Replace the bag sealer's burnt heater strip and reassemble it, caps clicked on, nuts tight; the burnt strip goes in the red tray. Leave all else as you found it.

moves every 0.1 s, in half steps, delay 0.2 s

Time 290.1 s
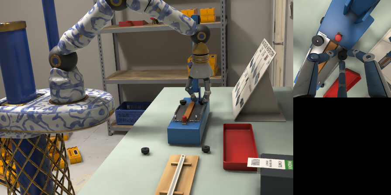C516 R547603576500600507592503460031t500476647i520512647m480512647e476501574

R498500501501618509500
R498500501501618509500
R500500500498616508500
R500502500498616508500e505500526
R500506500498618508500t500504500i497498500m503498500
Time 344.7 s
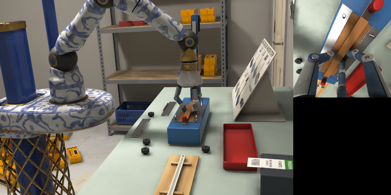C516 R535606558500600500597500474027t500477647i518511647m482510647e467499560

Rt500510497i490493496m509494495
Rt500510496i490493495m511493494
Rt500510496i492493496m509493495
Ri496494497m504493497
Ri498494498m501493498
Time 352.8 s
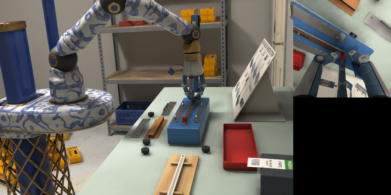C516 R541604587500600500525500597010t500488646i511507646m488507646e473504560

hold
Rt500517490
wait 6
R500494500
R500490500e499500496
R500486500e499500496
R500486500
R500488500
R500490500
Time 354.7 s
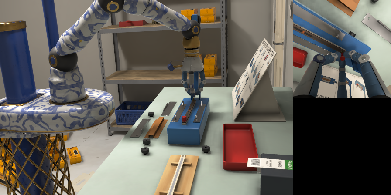C516 R541599587500600500525500597010t500489646i511506646m488507646e472503560

R500498500498500501500
R504496495t500515492i480490487m520489487
R519492481t500512493i483491489m517490489
R536490464t500510495i485493491m515491491
R559492445t500509495i486493492m514492492
R574498430i487494493m513493492
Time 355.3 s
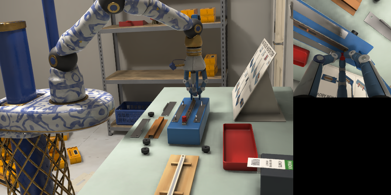C516 R545598583499600500525501597010t500488646i511506646m488507646e473505560

R578508425t500509496i488495494m512493493
R571524433t500508496
R554554448i489495494m512494493
R535582465m512494494
R516592485
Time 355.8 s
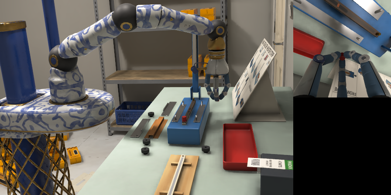C516 R563603565498600500525500597011t500488646i511507646m488507646e485523559

R504586495m511494494e511544491
R500562500
R500536500t500505498i493497497m507496496
Rt500501499i498499499m502499499
R498504501t500499500i501500500m499500500
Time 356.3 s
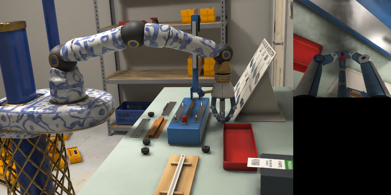C516 R565622563499600500525501597011t500488646i512507646m487508646e489535558

Rt500499500i501501500m499501500
Rt500498500i502501500m499501500
Rt500497500i502501500m498501500
Rt500494500i505503500m495503500
Rm496502500
Rt500496500i503502500m498501500
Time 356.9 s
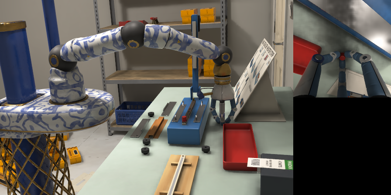C516 R565623563500600499525501597017t500484646i514508647m485509646e488535558

hold
hold
hold
R500472500
R500442500
R496416498
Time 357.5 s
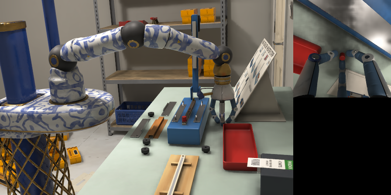C516 R565622563499600500525501597026t500479646i518510647m482511646e488533558

R490404492
R469414475
R447434456
R430464440e437444448
R420486433e431454442
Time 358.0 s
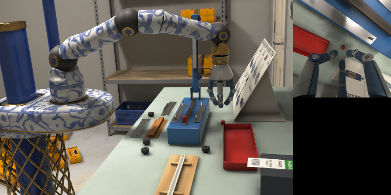C516 R561600559500600499525501597026t500479646i518510647m482511646e480518554

R416498430
R415500431
R416500433
R421500434
R435500444
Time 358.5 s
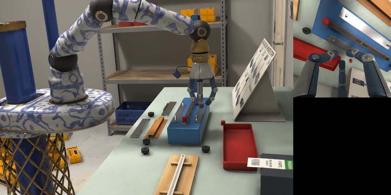C516 R539597541500600499525501597026t500479646i518510647m482511646e460506542

R453498461
R475500480
R491500494
hold
hold
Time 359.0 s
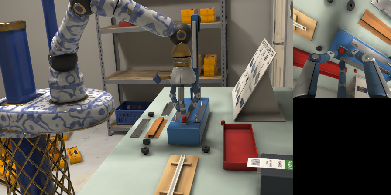C516 R526597531500600500525500597026t500479646i518510647m482511646e452502538

R501512497
R501526497
R501530497
R500526500
R500514500
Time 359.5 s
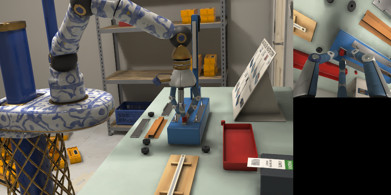C516 R526601530499600500525500597026t500479646i518510647m482511646e453504537

R500504500
hold
Rt500505500i496498500m504497500
hold
Rt500505500i496498500
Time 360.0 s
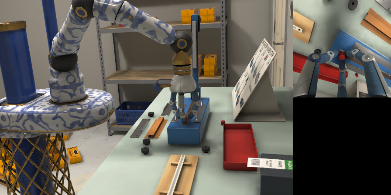C516 R526604530499600500525501597024t500480646i517510647m483510646e453505537

Rt500505500i496497500m504498500
Rt500505500i496497500m504498500
Rt500499500i496497500m504498500
Rt500502499i498499499m502499499
Rt500509496i490494494m510494494
Rt500517492i481490488m518490488
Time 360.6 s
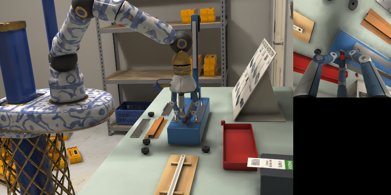C516 R526603530499600500525501597013t500485647i512507647m488507647e453505537

Rt500520489i476487483m523487484
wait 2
R500496500
R500492500
R501486502
R501482502
R500486500
R500490500
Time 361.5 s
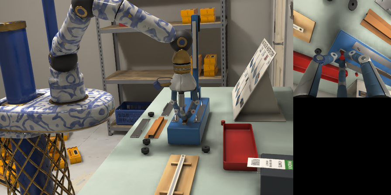C516 R526601530499600499525501597010t500487646i511507646m489506646e453504538

R498490501
R498492501
hold
hold
hold
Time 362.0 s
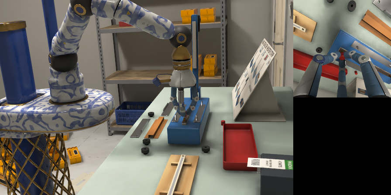C516 R525599530499600500525501597010t500487646i511507646m489506646e452503538

hold
R482498480t500517491i480487486m520488486
R461496459t500514492i482488488m518490488
R442500437t500512494i485490490m515491491e450494475
R434510428t500511494i486491491m514492492
R442540437t500511495i487492492m512492493
R457572456t500510495m512493493
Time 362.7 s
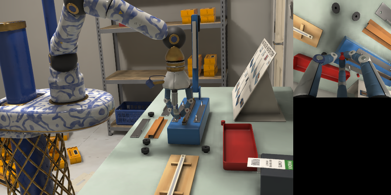C516 R516599520500600500525500597010t500487646i512506646m489507646e443502534

R478588476i488493493m511493493
R492586491t500510495m511494494
R498566501t500509495i489493493
R501540502t500507497i492495496m508495496
R500518500t500502499i497498499m503498499
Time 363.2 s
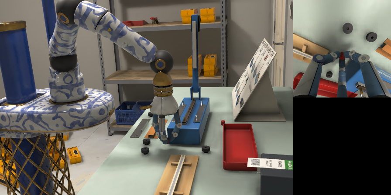C516 R508619512499600500525500597011t500487646i512506646m488507646e444511527

Rt500499500i500501500m499500500
Rt500499500i501501500m499501500
Rt500498500i501501500m498501500
Rt500498500i502501500
Rt500495500i505503500m495503500
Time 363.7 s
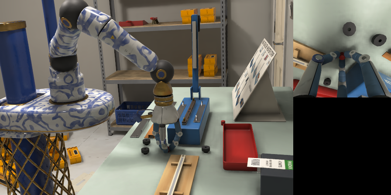C516 R508623512499600500525500597015t500484647i513508647m486508647e445512527

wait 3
Rt500499500
hold
hold
R500470500
R501440502e479472511
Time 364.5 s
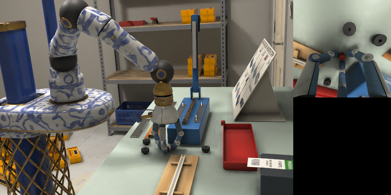C516 R508623512499600500525501597026t500479647i518510647m482510647e445512527

R503416508500506500500e476462518
R508406516500516500500t500498500i502501500m498501500
R525422541500542500500
R541450571501570502500m499501500
R551476589503586501500
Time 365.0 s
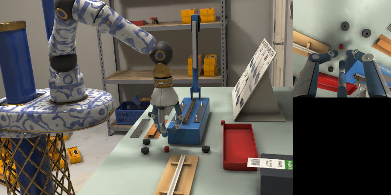C516 R510604515500600499535501594028t500478647i519511647m481511647e442501534

R554492594502590499500
R554500594500592500500
R555500595500594500500
R555500595500594500500e549498554
R550500592502590499500
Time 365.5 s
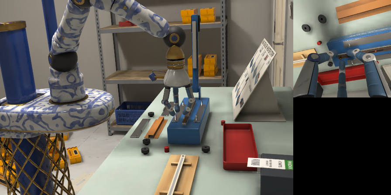C516 R524599539499600499592501538030t500477647i520511647m480512647e456496550

R539506570502570499500
R525510546499546498500
R513508523499524498500
R504504507
hold
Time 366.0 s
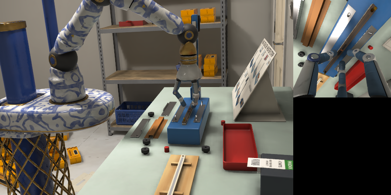C516 R534601557500600499597500477030t500477647i520511647m480512647e465496559

hold
hold
hold
R499512498
R497524499
R497528499
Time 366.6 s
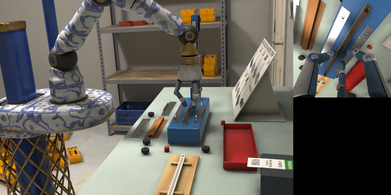C516 R535601558500600499597500474030t500477647i520511647m480512647e465497560

R497524499
R500514500
hold
hold
Rt500503500i497499500m502498500
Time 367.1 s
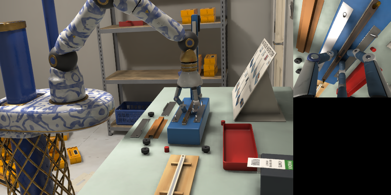C516 R535607558500600499597500474030t500477647i520511647m480512647e467499559

Rt500505500i495497500m504497500
Rt500505500i495497500m504497500
Rt500501500i495497500m505498500
Ri495497500m505498500
R500500500i495497500m505497500
Ri494497499m505497499
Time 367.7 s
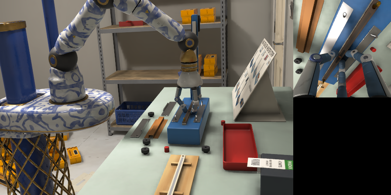C516 R535607558500600499597500474021t500480647i515509647m484509647e467499559

Ri499499499m505497499
Rm505497499
Rm504497500
Rm504496500
Rm505496500
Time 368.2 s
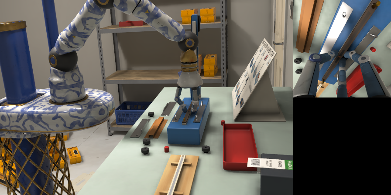C516 R535607558500600499597500474015t500479647i512507647m491507647e467499559

Rt500503499i499499499m502497498
Rt500507497i494496497m507494495
Rt500511495i489493493m511492491
Rt500512494i487492492m513490490
Rt500512495
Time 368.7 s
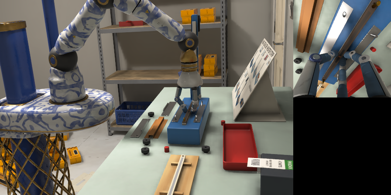C516 R535607558500600499597500474010t500480647i509506645m495506646e467499559

Ri490493494m510491493
hold
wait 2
R502498499
R502492499
R500486500
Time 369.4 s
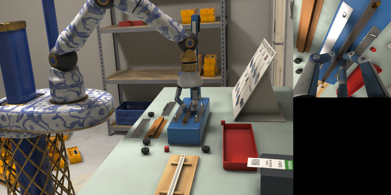C516 R535607558500600499597500474008t500481647i507506644m495506645e467499559

hold
R500496500
hold
hold
R499496498
R499494498
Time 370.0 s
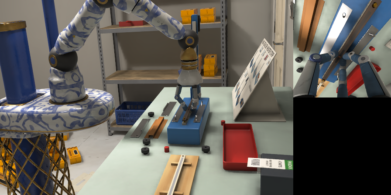C516 R535605558500600499597500474008t500481647i507506644m495506645e467498560

R500490500
R500484500
R500482500
R499484498
R500490500
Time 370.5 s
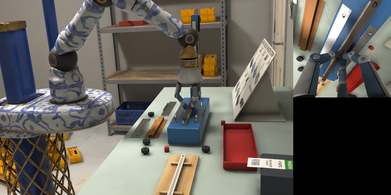C516 R535603558500600499597500474008t500481647i507506644m495506645e466497560

hold
hold
hold
R514492481501500497500
R529486460498500494500
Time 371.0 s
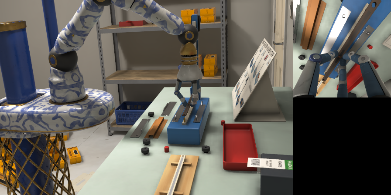C516 R535601558500600499597500474008t500481647i507506644m495506645e465496560

R543492438498498489500
R555498423496498486500
R561500415495498484500
R562500412496496483500
R563500414496496483500e517552460
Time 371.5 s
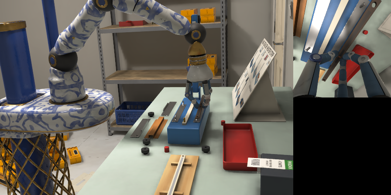C516 R548599541510599497596490476008t500481647i507506644m495506645e468503554

R564500411496498483500
R565500413495498482500
R561502415495496482500
R557518422495496484500
R548536435496498486500
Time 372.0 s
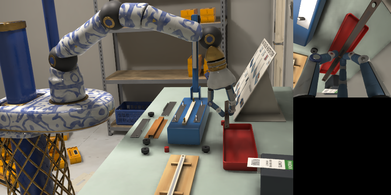C516 R565599517524597495595476480008t500481647i507506644m495506645e475520545

R530548461
R510550486
R503532498
hold
hold
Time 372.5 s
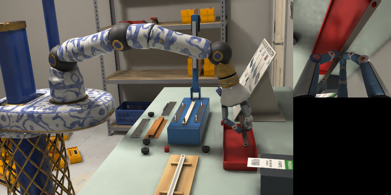C516 R572610508529595494593470481008t500481647i507506644m495506645e480535543

hold
R496516505499500503500
R491532508501500504500
R493536507501500504500
R497530502
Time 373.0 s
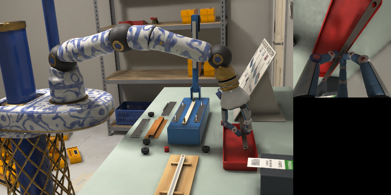C516 R571613509528596494594471481008t500481647i507506644m495506645e480535543

R501528502501500502500
R500526500t500509496i493495496m508493495
R500516500t500503499i498498499m503498499
Rt500499500i501500500m499500500
Rt500499500i501501500m499500500
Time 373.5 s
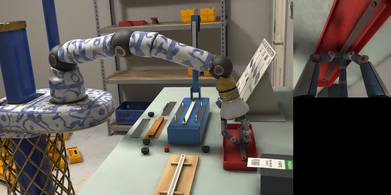C516 R570620509526596494594473481008t500480647i508506644m495506646e481540543

Rt500499499i501501499m498501499
Rt500498499i502501499m498501499
Ri502501500
Rt500499500
Rt500501500i504501501m493503501
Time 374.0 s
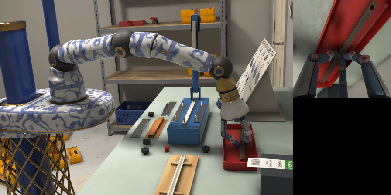C516 R571620509527596494594473481015t500477646i510507644m493507645e481540543

Rt500503500i505502501m492502501
Rt500504500i505502501m492502501
Ri503501501
Ri502500501
R500496500
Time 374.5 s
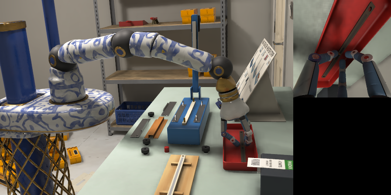C516 R571620509527596494594473481021t500480646i515510645m484510646e481540543

R500472500
R497442499
R490416495
R479408485501500504500t500497500i503502500m497501500
R454430463503502508500t500496500
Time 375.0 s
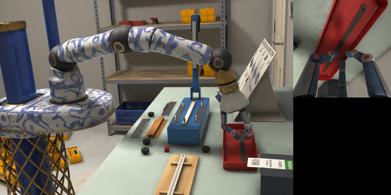C516 R570609509527596494594472481022t500481646i516509646m484510646e479533543

R430462443502502511500
R416482433503502512500
R411494434504502514500m499501500
R411500434504502514500e460498461
R412500431503502515500
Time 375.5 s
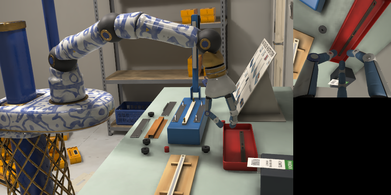C516 R551599494518598496596482479029t500477646i519511646m481511646e470525537

R412500431503502515500
R413500432502502513500
R413500435503502512500
R415506436504502514500
R432534447503502512500
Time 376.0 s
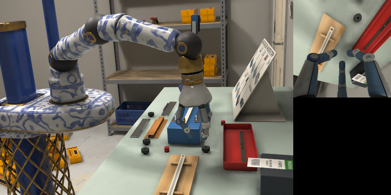C516 R527599476506600498597494477030t500477646i519511646m480512646e461526528

R453564464501500509500
R475572480
R491560494
R500534500
hold
